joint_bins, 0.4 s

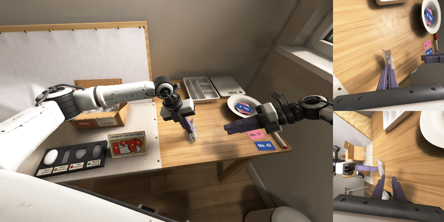R joints 84 49 -107 75 -33 62 -6, 502 -162 83, -9 76 -64, 8 -64 -77, 25. L joints 67 29 -79 94 -100 65 68, 479 -2 49, 5 -46 -89, 11 -88 46, 1. Torso joints 304. Base. Head 15 48. Camera 146 21 531, 65 17 -74, 26 -97 0

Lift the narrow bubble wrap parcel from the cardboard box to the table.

128 128 128 128 128 128 128 50 125 128 127 126 126 126 126 2 128 128 128 128 128 128
